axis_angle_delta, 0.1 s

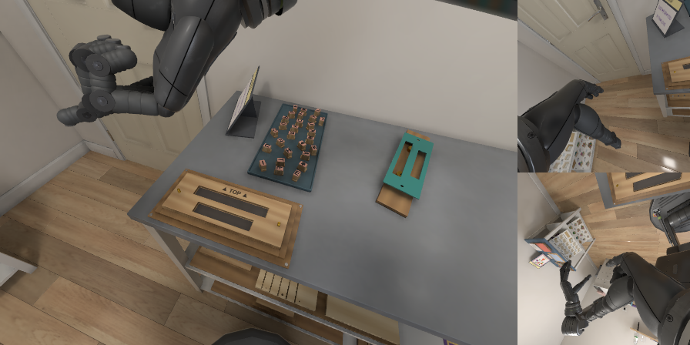R 383 100 351, -11 98 14, -1 14 -99, 72, tips 15 -12 123, 15 105 124, 6 43 74, -10 40 67, -21 39 60. L 385 334 276, 0 0 -100, -100 0 0, 96, tips 15 12 123, 21 -106 124, 4 -106 125, -13 -107 122, -28 -104 102. Base. Head -12 35. Camera 198 -17 404, 64 -17 -75, -20 -98 5

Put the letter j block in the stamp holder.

right position: 5.1 -0.1 3.3; rotation: 0.37 0.82 -0.43 38.6; gripper: 7.2; thumb: 0.0 0.0 0.0; index: 0.0 0.0 0.1; middle: 0.0 0.1 0.0; ring: 0.0 0.0 0.0; little: 0.1 0.0 0.0
left position: 0.0 0.0 0.0
base: 0.0 0.0 0.0
head: 0.1 -0.1
